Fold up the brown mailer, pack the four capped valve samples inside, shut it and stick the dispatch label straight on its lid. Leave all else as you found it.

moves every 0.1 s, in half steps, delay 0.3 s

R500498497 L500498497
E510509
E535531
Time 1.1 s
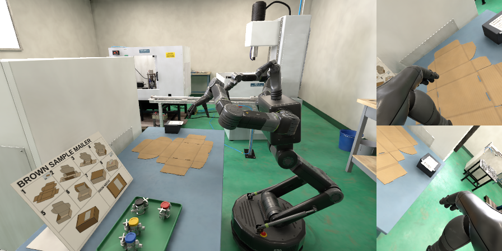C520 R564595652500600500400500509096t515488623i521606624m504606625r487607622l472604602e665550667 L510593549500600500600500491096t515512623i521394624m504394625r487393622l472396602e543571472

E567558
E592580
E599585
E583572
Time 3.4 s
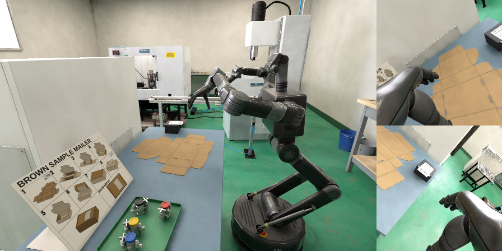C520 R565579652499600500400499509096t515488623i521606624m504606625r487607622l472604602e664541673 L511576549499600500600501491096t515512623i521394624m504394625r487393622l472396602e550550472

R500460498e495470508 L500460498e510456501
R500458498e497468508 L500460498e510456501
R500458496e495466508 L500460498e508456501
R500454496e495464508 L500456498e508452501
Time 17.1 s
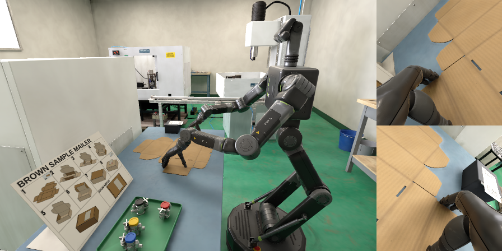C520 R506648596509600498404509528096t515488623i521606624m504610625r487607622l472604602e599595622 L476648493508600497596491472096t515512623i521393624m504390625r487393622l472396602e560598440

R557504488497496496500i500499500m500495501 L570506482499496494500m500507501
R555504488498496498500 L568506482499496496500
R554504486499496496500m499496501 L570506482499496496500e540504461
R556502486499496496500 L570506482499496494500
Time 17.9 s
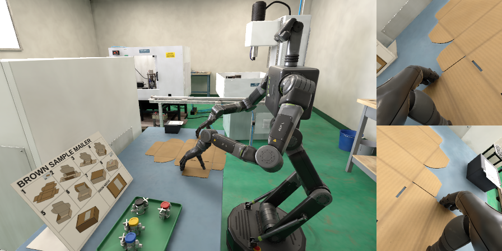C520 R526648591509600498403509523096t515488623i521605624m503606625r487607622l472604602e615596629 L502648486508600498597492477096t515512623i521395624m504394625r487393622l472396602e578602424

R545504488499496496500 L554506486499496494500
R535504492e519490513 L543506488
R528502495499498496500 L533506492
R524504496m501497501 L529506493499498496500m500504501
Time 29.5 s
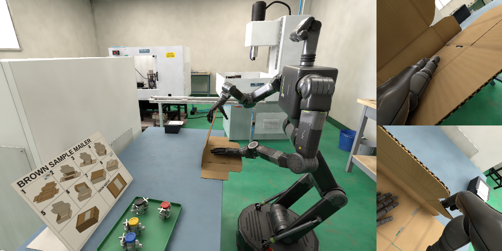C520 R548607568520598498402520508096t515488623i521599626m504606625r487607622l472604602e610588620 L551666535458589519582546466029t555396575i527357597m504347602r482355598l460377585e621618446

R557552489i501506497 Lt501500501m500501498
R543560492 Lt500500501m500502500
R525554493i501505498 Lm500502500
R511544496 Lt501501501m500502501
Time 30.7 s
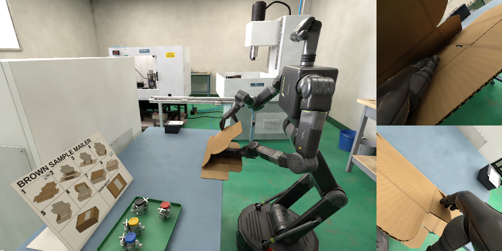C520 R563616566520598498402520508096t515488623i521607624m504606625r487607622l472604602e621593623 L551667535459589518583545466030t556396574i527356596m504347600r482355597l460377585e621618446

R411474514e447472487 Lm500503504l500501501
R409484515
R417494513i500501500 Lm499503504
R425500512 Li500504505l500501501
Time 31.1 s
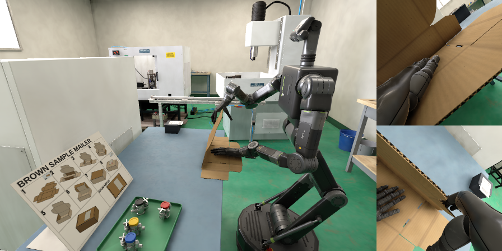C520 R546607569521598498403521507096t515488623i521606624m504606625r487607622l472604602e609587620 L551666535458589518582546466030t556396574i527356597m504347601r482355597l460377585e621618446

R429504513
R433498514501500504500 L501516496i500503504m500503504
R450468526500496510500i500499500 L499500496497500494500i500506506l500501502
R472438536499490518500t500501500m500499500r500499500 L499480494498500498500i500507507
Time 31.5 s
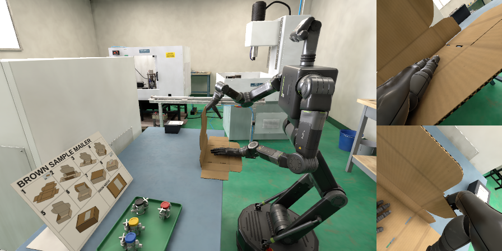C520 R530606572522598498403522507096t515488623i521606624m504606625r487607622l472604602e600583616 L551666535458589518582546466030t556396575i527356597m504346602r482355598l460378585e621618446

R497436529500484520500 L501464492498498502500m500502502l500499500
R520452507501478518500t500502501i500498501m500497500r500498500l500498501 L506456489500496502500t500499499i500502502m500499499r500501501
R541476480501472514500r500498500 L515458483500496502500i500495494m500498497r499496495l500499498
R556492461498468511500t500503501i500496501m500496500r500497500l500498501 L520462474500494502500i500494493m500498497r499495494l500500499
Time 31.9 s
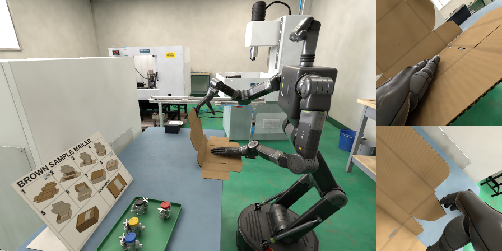C520 R522597578511599499401511501096t515489623i521605624m504606625r488606622l472604602e600579619 L551663534457589518582546466026t556397575i527363603m504349605r483361603l460378586e622618445

R564502452498466509500m500498500l500499501 L523464471500494502500t501500500l500501500
R562506450499466506500t500504500i500498500m500497500r500498500l500501500 L523464471500494502500t500501500r500498498l500501501e518496474
R547522455499466504500t500505501i500498500m500499500r500497500l500498501 L521464472500492502500l499498497e516496477
R532542455498464502500t500510502i500495501m500497500r500496500l500496502 L521466472500492502500t498499500
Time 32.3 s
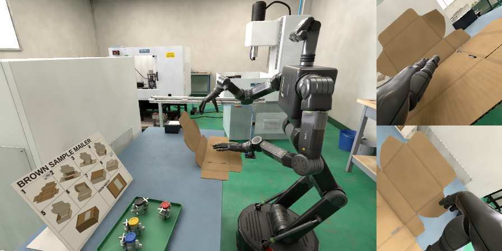C520 R533594571502600500402502478095t515491624i521601625m504602625r488603622l472602603e607581623 L555654530455588516582548470029t556396574i527357597m504347602r482356598l461380588e626618440

R521558458500464500500t500502500i500499500m500499500 L521466472500494500500
R513566459500466500500t500509501i500496501m500497500r500496500l500498501 L521466472500494500500t499499500
R511568459500466500500t500497499i500499500r500498500 L521466472500494502500l500497496
R511568459498466500500t499500500r500496500l500499501 L522466474500492502500
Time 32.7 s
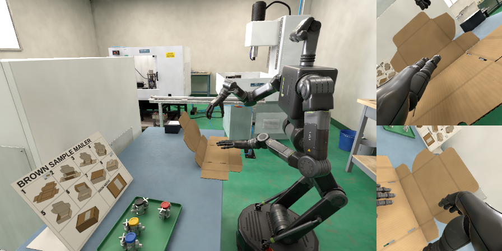C520 R540602562500600500411500454084t515499625i521598626m504600625r488599622l472597606e612586624 L559647524454587514583549474029t556396574i527357597m504347602r482355597l460380589e630616435

R510568457498466500500t500509500i500494500m500496500 L524466473500492502500t501501500
R511564461500468500500t500501499i500498499m500496500 L522466474500494500500
R508538476500480500500t500501500i500501500m500498500 L511478484500496500500t499500500
R501512492500492500500t500512499i500494500m500494500 L503494493
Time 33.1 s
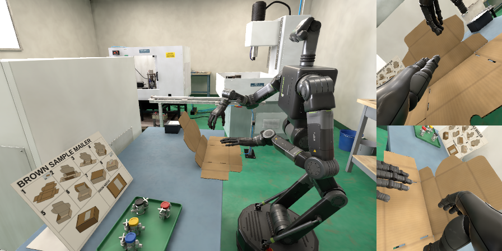C520 R543617553500600500426500433080t515501625i521595626m504597625r488595622l472595607e614590621 L564640518452587512584550479029t557396574i527357597m504347602r482355597l461379588e635615432

Rt500497500i500499500m500499500
Rt500495499
hold
hold
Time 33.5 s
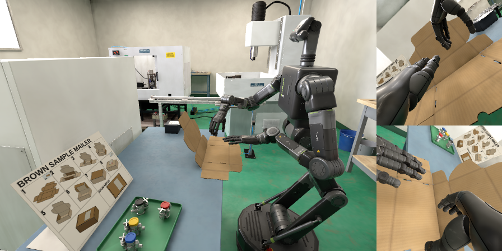C520 R544622550500600500433500426066t515510625i521590626m504591625r488594622l472595607e614592620 L566637515452587512584550480029t556396574i527357597m504347602r482355597l461379588e637614430

L498500502
R500498498
hold
L500498500
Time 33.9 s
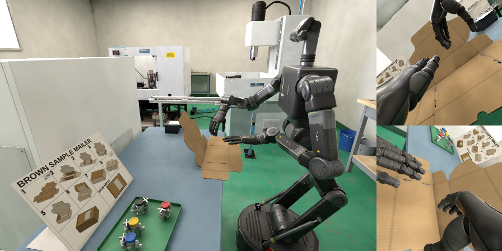C520 R544622550500600500433500426078t515501624i521593626m504593625r488594622l472595607e614592620 L566637516452587512584550480029t556396574i527357597m504347602r482355597l461379588e637615431

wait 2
Lt503502501i500501502m500500501l500501500
Lt518518511i498508509m500506506r500502502
Lt521547529i496523520m500521516r502511511l501500500
Lt500575544i495531523m500533519r503520517l504504504
Lt457589539i497523515m500530514r504526518l508509508
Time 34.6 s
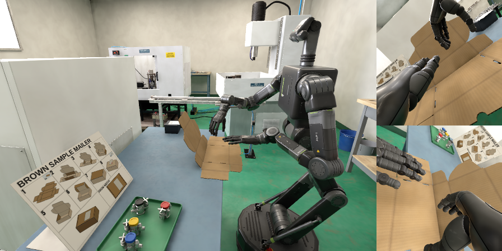C520 R544622550500600500433500426078t515500624i521593626m504593625r488594622l472595607e614592619 L566637516452587512584550480031t558398575i527357598m504347602r482355597l461381590e637615431

Lt442572521i498513507m500522508r503526513l509512509
Lt459539505i499508504m500515504r502518507l506508506
Lt483518497
Lt491507498l501502501
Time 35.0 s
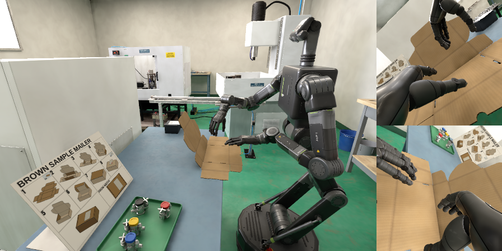C520 R544622550500600500433500426078t515500624i521593626m504593625r488594622l472595607e614592619 L566637516452587512584550480083t550484625i522389622m504382623r486380617l467389597e637615431

R497508496500498500500m500499500r500499500l500499500 L502500498500502502500t493501499i500503501m499504499r500504501l501503502
R494526487500492500500 L506504497500506502500l501503502
R492538479500486500500t500501500i500499500r500499500l500499501 L509506494501508504500t498496501i500505501m500504500r500505500
R492542477500484500500r500499500 L509506494501506504500t500494501i500505501m500501500r500504500l500503502
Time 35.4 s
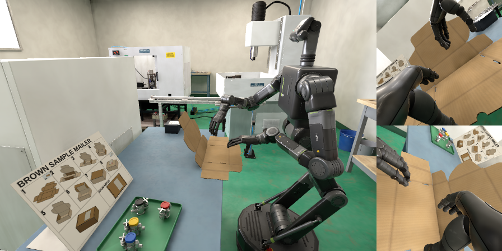C520 R544622550500600500433500426078t515500624i521593626m504593625r488594622l472595607e614592619 L566637516451587512584550480096t518511623i521394624m504393626r487393621l471396602e637614430

R490542479500486500500t500503500i501500500r500498500 L509504494503506504500t500486503i500508502m500503501r500505500l500504502
R490542479500486500500t500501500i500499500m500499500 L509506494503508504500t500497500i500503500m500505500r500503500l500501501e494488477
R492538481500486500500t500503500l500499500 L509506494503508504500t500498499i500503499m500505500r500504500l500503501
R493538483500488500500t500501500m500499500 L509506494501508504500i500501499m500504500r500504500
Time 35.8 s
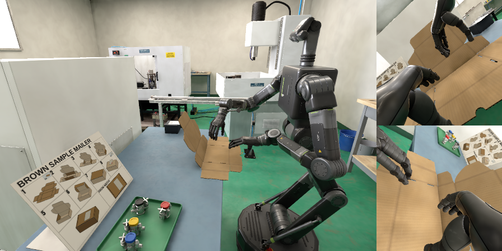C520 R542630546500600500440500420076t515501624i521592626m504592625r488593622l472594608e613594615 L568638515450585515582552476092t515506625i521400625m504397625r487399622l472399604e637613426

R494534487500492500500i500499500 L509504496501508504500t500497500i500504500m500505500r500505500l500505502
R497528494t500499500 L509504494501506504500t500497500i500504500m500505500r500505500l500502501
R500526500 L509506494503506504500t500494500i500505500m500505500r500505500l500502501
R500526500 L509506496503508504500i500504500m500505500r500504500
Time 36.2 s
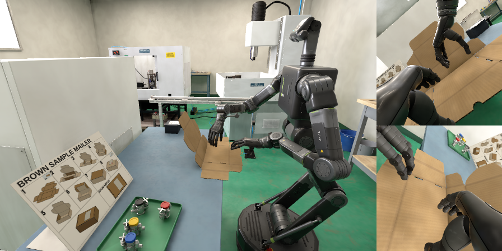C520 R540639542501600500448500415073t515504624i521591626m504592625r488592622l472592608e611596611 L570640514448584519579555472082t515501624i521405625m504403625r488404622l473406607e637610422

R500524500 L509506496501508504500t500495500i500505500m500505500r500505500l500504501
R500524500 L509506494501506504500t500496500i500504500m500505500r500504500
R500520500 L509506494501506504500t500495500i500505500m500505500r500505500l500505500
R500514500 L509504494501508504500t500496500i500504500m500505500r500504500
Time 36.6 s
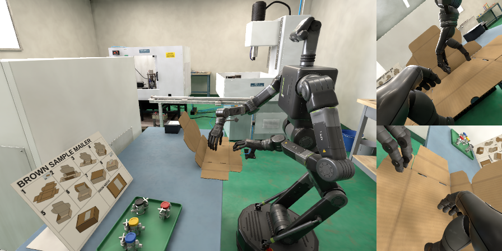C520 R540645542501600500449500414073t515503624i521591626m504591625r488592622l472593608e612597610 L572641513447582523576558469070t515495624i521411625m504410625r488410622l473409609e637608418

R500510500 L506508497503508504500t500496500i500505500m500505500r500505500l500504500
R500508500 L501516496503506504500i500502500m500501500r500504500
R500508502500500500500 L490532500t500488500i500506500m500503500
R500512502 L476552504500502502500t500499500i500501500
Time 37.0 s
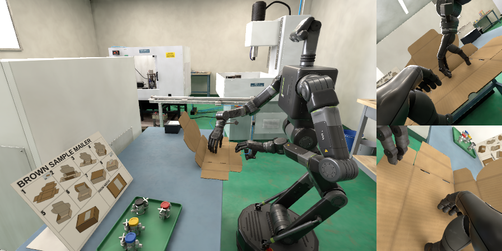C520 R540648542500600500449500414073t515503624i521591626m504591625r488592622l472593608e612598609 L574642512446580526572560465059t515490624i521417625m504416625r488416622l473415609e637606415

R500516502m499500501 L461552507t500494500i500504500m500503500
R501518504m499501501 L451536509t500504500i500499500m500501500
R501520504t500501501 L457504508499498496500e472510511
Rt500502501 L476470504497496492500e482502499
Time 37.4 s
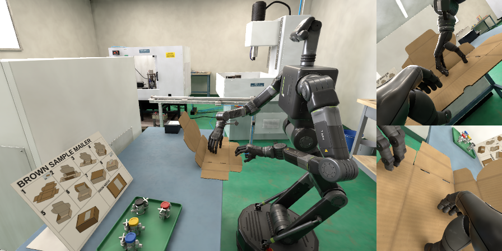C520 R540649541500600500449499414073t515502624i521590626m504590625r488592622l472593608e612598609 L571650512445579528570562464049t515484624i521421625m504419625r488419622l473417609e635608417

Ri500502500 L490450502494494487500e487498496
Rm499503501 L486444503490492481500
Rt500503500m499504501 L477446506490492479500
L469448508490492477500t499497500
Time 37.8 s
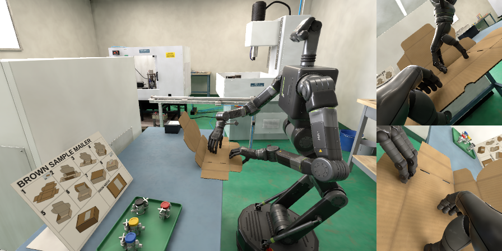C520 R540649541500600500449499414073t515501625i521590626m504589625r488592622l472593608e612599609 L564649513447581526573559465052t515487624i521420625m504420625r488419622l473417609e630609418

Rt500503500 L463454509490492477500t499495500
Ri500501499m499504501 L455460510492490481500t499494500
Rt499504500 L449468509495490483500t500493500
Rm499505501 L443476511495490485500t501492500
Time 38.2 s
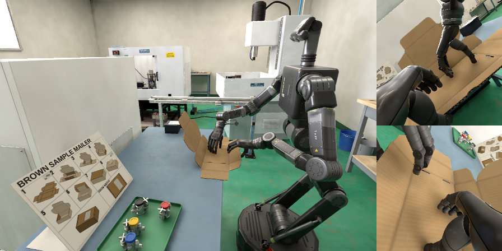C520 R540649541499600500449499414073t515502624i521591626m504589625r488592622l472593608e612599609 L560639514459590517583544466056t515491625i521420625m504420625r488419622l473417609e623611423

L441486511496490489500t501491499
Ri500499501m500504502 L441496511t502490499e453500531
L445504510500496498500t503489499
Rm501503502 L456510506t503489500
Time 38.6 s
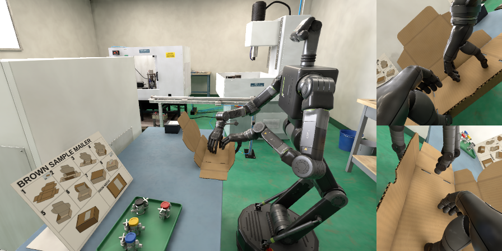C520 R540649541499600500449499414074t515503624i521591625m503591625r488592622l472593608e612598609 L550634515469594511590533470056t513492625i521420625m504420625r488419622l473417609e613613431

L465512507500498500500t503490500
Rt499503501 L469514506
L488508502t503492500i500499500m500499500
Rm501502501 L517492495500500498500
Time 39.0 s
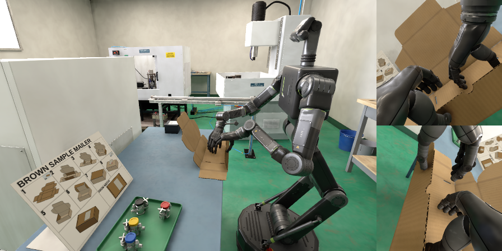C520 R540649541499600499448499414073t515503624i521591626m503591625r488592622l472593608e612599609 L542635517471595509591531472052t514487624i521420625m504420625r488419622l473417609e607613434

L529488493499502492500t503497500i500496500m500497500r500497500l500497500
Rt499502500 L517498495497504486500t502499500i500497500m500497500
Rt499501500i500501500 L502508498497504482500t502502500i500496500m500496500r500496500l500496500
Rt500505500i500498500m501499500 L495512497496504480500t501504500i500497500m500496500r500496500l500497500
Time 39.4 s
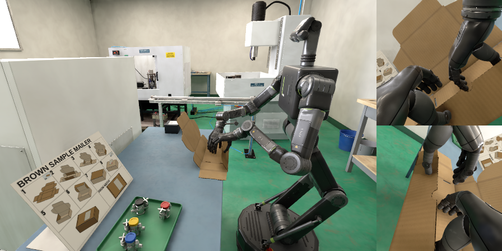C520 R540648541499600499448499414073t515503625i521590626m504591626r488592622l472593608e612599609 L542634517472596509591529471050t515484624i521419625m504419625r488419622l473417609e607613434

Rt500510500i500495500m501497499 L495512497496504478500t500505500
L497512496496506478500t499507500i500496500m500496500r500496500l500498500
Rt500508500i500498500 L498510498496506478500t499505500l500498499
Rt500506500i500499500m500499500 L498510498496506478500t499507500i500495500m500495500r500495500l500495498
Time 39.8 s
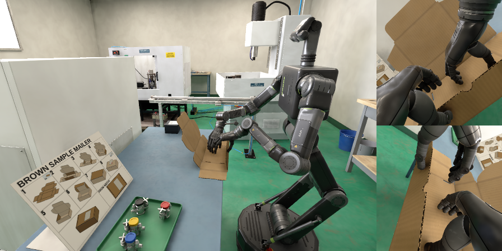C520 R540649541499600500448499414072t515503624i521590626m504591625r488592622l472593608e612599609 L544636516485599507593516467059t517488625i521415625m504414625r488414622l472412609e604612434

Rt500504500 L498510498496506480500t498505500
Rt500503500i500499500 L498508498496506480500t498507500i500495500m500495500r500495500l500493498
Rt500502500i501500500 L500508498496504478500t498506500i500495500m500496500r500496500l499494498e473490507
Rm500501501 L502508498494504477500t498506499i500495500m500495500r500495500l499494497
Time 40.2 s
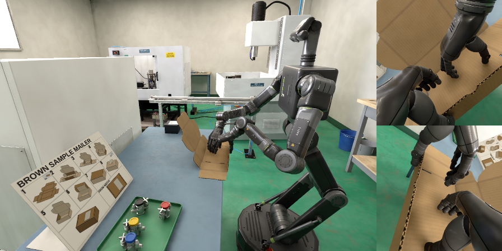C520 R540649542500600500448500414071t515504624i521589625m504589625r488592622l472593608e612599609 L545638516502600505593500463073t517498624i521410625m504410625r488409622l473410609e599610435

Rt500501501 L504510497489502476500t499505499i500495500m500495500r500494500l500495498
L506508499489502476500t499505499i500496500m500495500l500496498
Ri500501500 L506508499490502477500t499505499i500495500m500494500r500495500l500496498
L506508499490502477500r500496500
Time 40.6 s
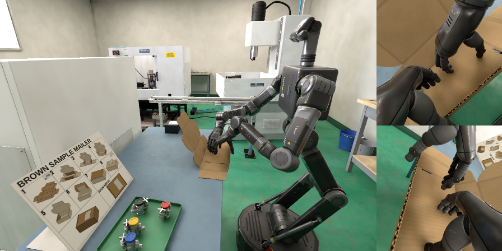C520 R540649541499600500449499414071t515503624i521589625m504589625r488592622l472593608e612599609 L546640515518598500590484460087t515506624i521404625m504404625r487403622l472403606e594608438

L504510499492502479500t500503499i500496499m500496500r500496500l500497498
L500514500492502481500m500497500r500497500
L498518500493500485500t501502499i500497499m500497500r500496500l500498499
L498522498494500487500m500497500l500498499
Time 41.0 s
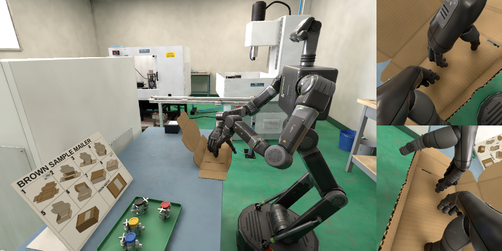C520 R540649541500600500449500414071t515503625i521589625m504589625r488592622l472593608e612599609 L549642515534594492586466461096t514512623i521397625m504398626r487397622l472399604e590608442

Ri500501500 L500526498496502489500t500499500m500495500
L503526495t501497500m500493500r500498499
L505526495498500490500t501495501m500490500
Lt500494502m500489500r500496499
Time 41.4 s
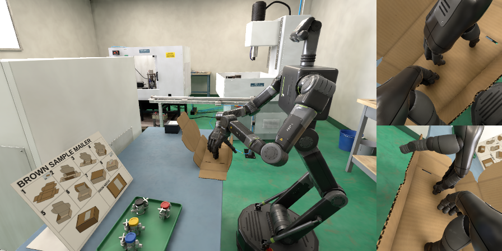C520 R540649541499600500449500414071t515504625i521589625m504589625r488592622l472593608e612599609 L548643515541591489583458462096t515515621i521395624m504400625r488395622l472396602e587607445

Lm500487500r500495499
Lm500486499r500494499
Lt500495501m500485499
Lm500484499r500494498
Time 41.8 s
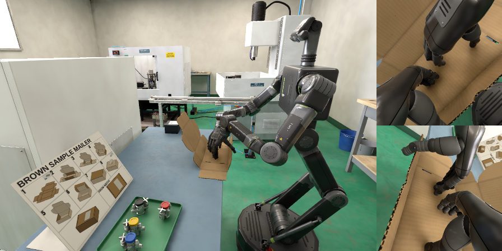C520 R540649541499600500448500414071t515504625i521590625m504589625r488592622l472593608e612599609 L548643515540591489583459462096t515513622i521394624m504400625r488396622l472396602e587607445

Lm500483499r500494498
Lm500482498r500493498
Lm500481498
Lm500480498
Lm500479497
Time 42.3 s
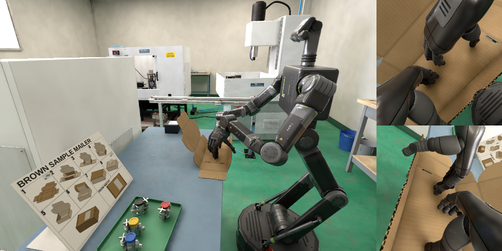C520 R540649541499600500448500414071t515504625i521590625m504589625r488592622l472593608e612599609 L548643515541591489583459462096t516510622i521394624m504399625r488393621l472396602e587607445

Lm500478497
Lm501477496
Lm501476496r499497499
hold
Lt499498501m501475495r499498499
hold
Lm501474495r500499500
Lm501473494r500500501
Lr500501501
Lm501472493r500502501
hold
Lt500496501m501471493r500503501
Lm501471492r500504501
hold
Lt501497500m501470491r500504500
Lr500501500
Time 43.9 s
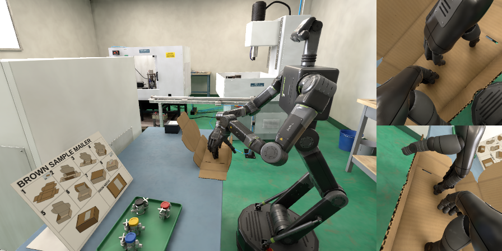C520 R540649541499600500448500414071t515504625i521590625m504589625r488592622l472593608e612599609 L548643515540591489583459462096t515511623i521394624m504398626r487390621l472396602e587607445

Lt500497501r500499500
Lt500498501m500470492
hold
hold
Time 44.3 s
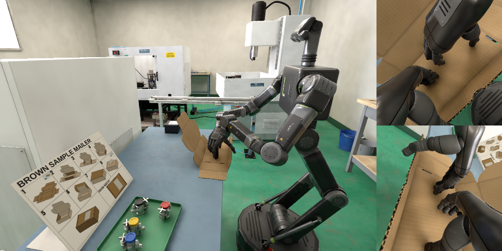C520 R540649541499600500448500414071t515504625i521590625m504589625r488592622l472593608e612599609 L548643515541591489583458462096t516510623i521394624m504398625r487394622l472396602e587607445

L502526498r500498499
Lm500469492
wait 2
Lm501469491
hold
R503514504 Lr500501501
R500496502500502498500
R501470504498510498500t500504500i500497500m500499500r500498500l500499501
R505432513494522503500t500508500i500495500m500497500
R512414522495532505500t501515499i500492500m500494499r500497500l500498501
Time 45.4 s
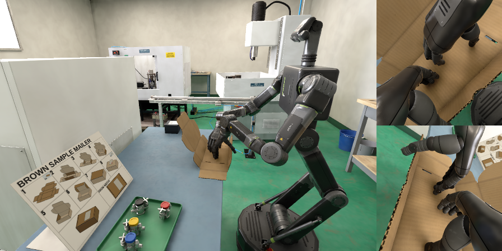C520 R540649542500600501448500414071t515504625i521590625m504590625r488592622l472593608e612599609 L548643515541591489582458462096t515510623i521394624m504397625r487393621l472396602e587607445

R519416525495538505500t500498499i500501500m500499500l500498501
R523432524494538503500t500496499i500501500m500498500r500496500l500497501 Lm501470491
R529462523494538503500t499493500i500503500m500501501r500498500
R533486522497538505500t500498500i500499500m500499500r500498500l500498500
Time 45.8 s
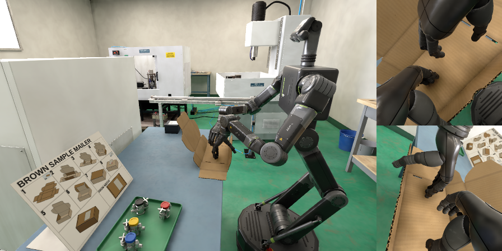C520 R542634544497600498434496425055t516515624i521584625m504586625r488589622l472591609e617597615 L548643515541591489582458462096t515510623i521394624m504396624r487393622l472396602e587607445

R535494524499538504500
R537494524498536502500t500502500r500498500l500498500 Lr501501500
R537496524498536502500t500507500i500497500m500499500l500499500 Lm501471492
R535496522499538504500t500503500m500497500r500498500l500498500 Lt500498500
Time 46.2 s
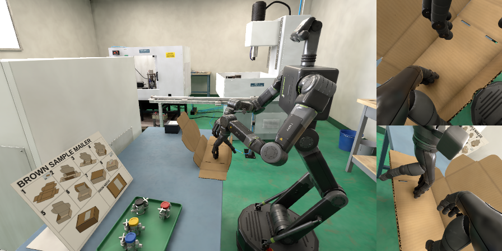C520 R549627549492600496416491447063t515508624i521586625m504586625r488586622l472588609e628600618 L548643515541591489582458462096t515510623i521394624m504396624r487393622l472396602e587607445

R537496522499538504500t500506500i500497500m500498500
R539498525499538504500t500498500i500499500 Lt500498500r499500500
R549508532498538502500t500498500 Lt500498501
R558518536500538500500 Lm502471492
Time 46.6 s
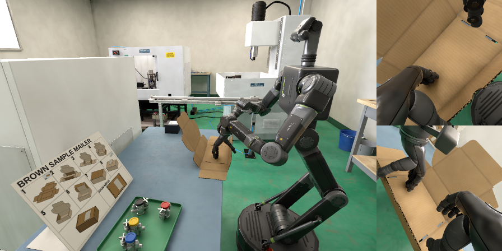C520 R558625554488599497405487473056t515512624i521583625m504584625r488584622l472586609e640604617 L548643515541591489582458462096t515509623i521394624m504396624r488393622l472396602e587607445

R564526539500536502500e587496500
R570534538501534506500e602488502
R575544533502530512500e617478497
R569554524505524513500e612474491 Lm502472493
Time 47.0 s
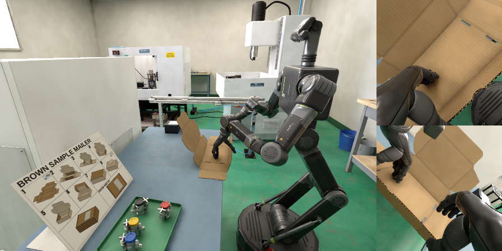C520 R570627561485599499401485501057t515511624i521582625m504584625r488584622l472585609e656605617 L548643515541591489583458462096t515511623i521394624m504396624r487394622l472396602e587607445

R541568511504514509500e573480489
R503566506e526496489 Lt500497500
R469536508e489508496
R447504512
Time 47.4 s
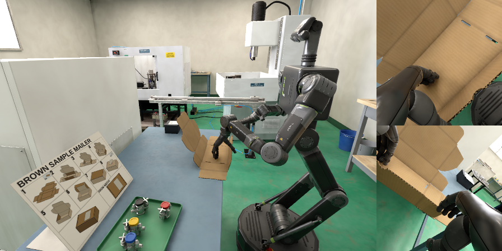C520 R585637568477597504405476520057t515511624i521582625m504584625r488584622l472585609e677600615 L548643515541591489583458462096t515511623i521394624m504396624r487394622l472396602e587606445

R439490509 Lt500498501
R440490503 Lt500498501
R442490492500506500500
R444492482500512498500t500501500m500499500r500499500l500499500
